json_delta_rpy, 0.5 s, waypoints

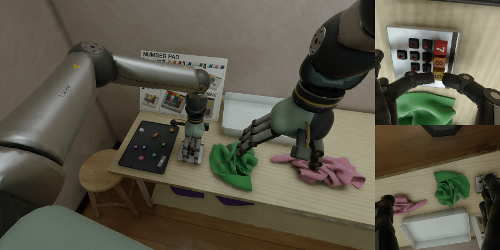R 396 -76 1130, 0 0 -100, 0 100 0, 126, tips 0 -75 145, 23 74 147, 0 74 147, -23 74 147. L 561 163 837, -6 -1 -100, 99 15 -6, 10, tips 0 15 129, 23 -82 143, 0 -12 131, -23 -83 143. Base. Camera 130 29 1453, 63 24 -74, 35 -93 0

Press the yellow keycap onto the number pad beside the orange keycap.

{"right": {"position": {"x": -0.3, "y": -0.1, "z": 0.1}, "rotation": {"roll": 0.0, "pitch": -0.1, "yaw": 0.0}}, "left": {"position": {"x": -0.3, "y": 0.1, "z": -9.1}, "grip": 0.00, "thumb": {"thumb_x": 0.0, "thumb_y": -3.1, "thumb_z": -1.8}, "index": {"index_x": 0.0, "index_y": -0.8, "index_z": -0.2}, "middle": {"middle_x": 0.0, "middle_y": 5.0, "middle_z": -2.5}, "ring": {"ring_x": 0.0, "ring_y": -0.4, "ring_z": -0.5}}, "base": {"forward": 0.1, "left": 0.0, "turn_left": 0.0}}
